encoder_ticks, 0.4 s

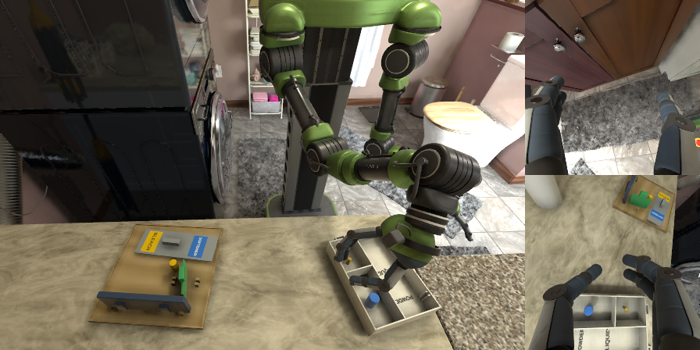R joints -16 61 70 -30 -97 147, 755 -176 1175, 0 -68 -74, -93 -28 25, 29, tips 0 -24 146, 12 22 147, -12 23 147. L joints 38 -1 105 37 -110 23, 489 396 782, 61 2 -79, -37 -87 -32, 126, tips 0 75 145, 12 -74 147, -12 -74 147. Torso joints 567. Camera 961 -366 1643, -71 7 -70, 10 100 0
1864,2746,2843,1710,949,3720,29,0,-24,146,12,22,147,-12,23,147,2480,2042,3242,2473,793,2311,126,0,75,145,12,-74,147,-12,-74,147,567

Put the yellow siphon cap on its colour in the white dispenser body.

1979,2708,2961,1749,881,3698,29,0,-23,146,12,22,147,-12,22,147,2480,2042,3241,2473,794,2311,126,0,75,145,12,-74,147,-12,-74,147,567
